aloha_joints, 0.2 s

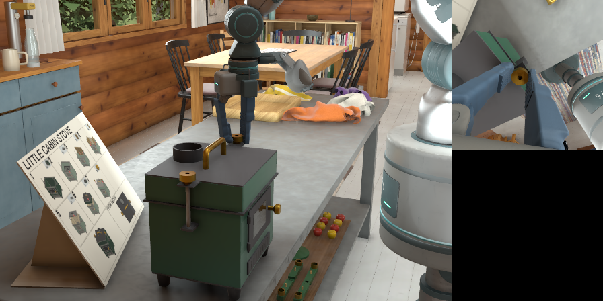R joints -9 25 114 -1 40 -103, 511 76 254, 1 -1 -100, -92 -40 0, 27. Torso joints 241. Base. Camera 479 1291 590, 5 -96 -29, -100 -5 0
[-0.164, 0.439, 1.993, -0.020, 0.704, -1.802, 0.30, 0.241, 0.000, 0.000, 0.000]

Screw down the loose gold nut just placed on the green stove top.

[-0.172, 0.436, 1.995, -0.004, 0.703, -1.299, 0.01, 0.241, 0.000, 0.000, 0.000]
